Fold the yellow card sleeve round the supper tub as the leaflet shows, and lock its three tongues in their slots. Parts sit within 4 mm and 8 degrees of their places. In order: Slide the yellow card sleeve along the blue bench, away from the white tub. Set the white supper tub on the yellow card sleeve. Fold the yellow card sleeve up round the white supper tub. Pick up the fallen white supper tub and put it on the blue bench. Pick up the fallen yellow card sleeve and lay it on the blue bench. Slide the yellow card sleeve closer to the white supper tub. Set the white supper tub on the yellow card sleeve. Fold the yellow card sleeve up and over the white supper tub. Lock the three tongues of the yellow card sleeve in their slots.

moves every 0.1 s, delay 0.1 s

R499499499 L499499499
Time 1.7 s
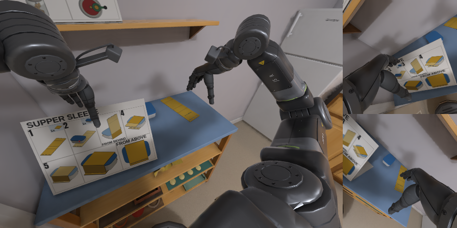C541 R528563350500600500442500582096t515488623i521606624m504606625r487607622l472604602e602563320 L443561319500600500558500418096t515512623i521394624m504394625r487393622l472396602e417492232 E465539

B500499498
B501497492
B502493483
B503490474
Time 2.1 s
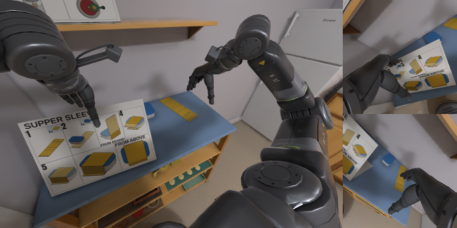C541 R528563350500600500442500582096t515488623i521606624m504606625r487607622l472604602e602563321 L443561319500600500558500418096t515512623i521394624m504394625r487393622l472396602e417492232 E465539

B504486465
B505483457
B505480449
B505477443
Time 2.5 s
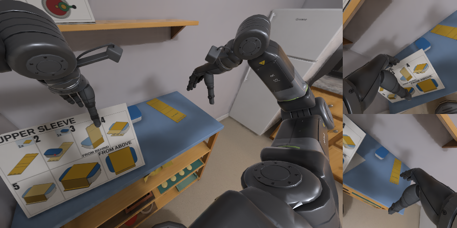C541 R528563350500600500442500582096t515488623i521606624m504606625r487607622l472604602e603562320 L443561320500600500558500418096t515512623i521394624m504394625r487393622l472396602e417492233 E465539

B506475438
B507473432
B507470426
B507469423
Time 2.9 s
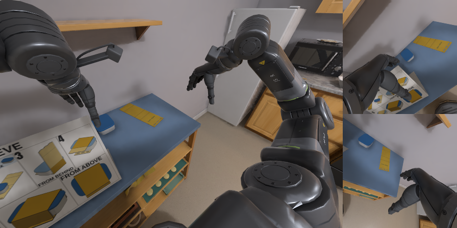C541 R528563350500600500442500582096t515488623i521606624m504606625r487607622l472604602e600562321 L443561319500600500558500418096t515512623i521394624m504394625r487393622l472396602e416492229 E465539

B507467419
B507467417
R499498498 B508466416
B508467417
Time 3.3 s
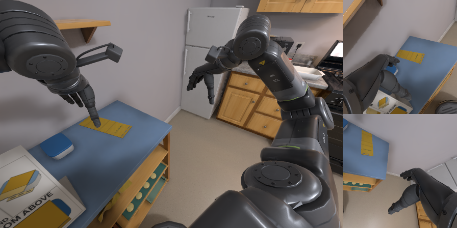C541 R528563350500600500442500582096t515488623i521606624m504606625r487607622l472604602e599562321 L443561319500600500558500418096t515512623i521394624m504394625r487393622l472396602e416492228 E465539

B507467417
B507467418
B507469422
B507470425
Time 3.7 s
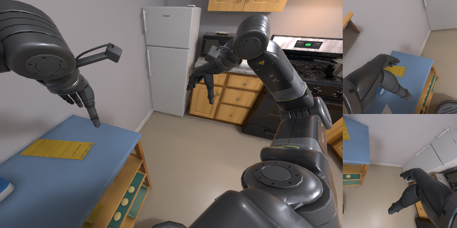C541 R528563350500600500442500582096t515488623i521606624m504606625r487607622l472604602e603563320 L443561319500600500558500418096t515512623i521394624m504394625r487393622l472396602e417492232 E465539

B507471428
B507474434
B506476439
B505478446
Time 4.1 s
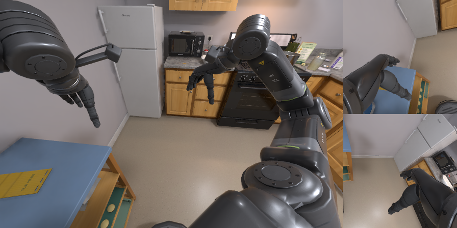C541 R527563350500600500442500582096t515488623i521606624m504606625r487607622l472604602e599563321 L442561319500600500558500418096t515512623i521394624m504394625r487393622l472396602e416492229 E465539

B504481453
B504485461
B504488469
B503491477
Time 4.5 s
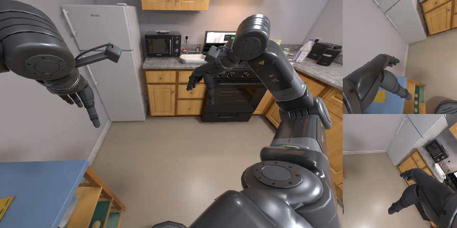C541 R527563350500600500442500582096t515488623i521606624m504606625r487607622l472604602e600563321 L442561319500600500558500418096t515512623i521394624m504394625r487393622l472396602e416492230 E465539

B501495487
hold
hold
hold
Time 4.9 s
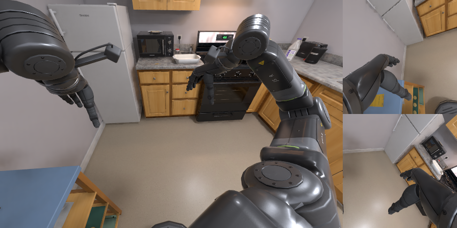C541 R527563350500600500442500582096t515488623i521606624m504606625r487607622l472604602e602563320 L442561319500600500558500418096t515512623i521394624m504394625r487393622l472396602e416492232 E465539

hold
hold
hold
hold
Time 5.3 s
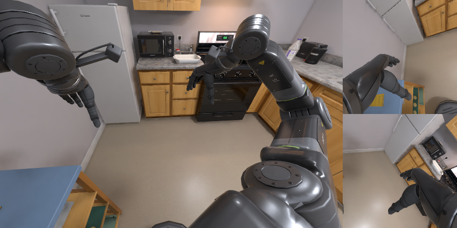C541 R528563350500600500442500582096t515488623i521606624m504606625r487607622l472604602e602563320 L443561319500600500558500418096t515512623i521394624m504394625r487393622l472396602e417492232 E465539

hold
hold
E508501
E528502
E557504
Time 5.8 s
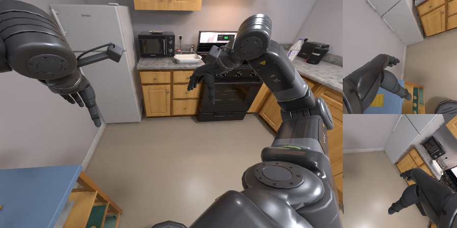C541 R528563350500600500443500582096t515488623i521606624m504606625r487607622l472604602e603563320 L443561320500600500557500418096t515512623i521394624m504394625r487393622l472396602e417492233 E466539

E589506
E618508
E641510
E655511
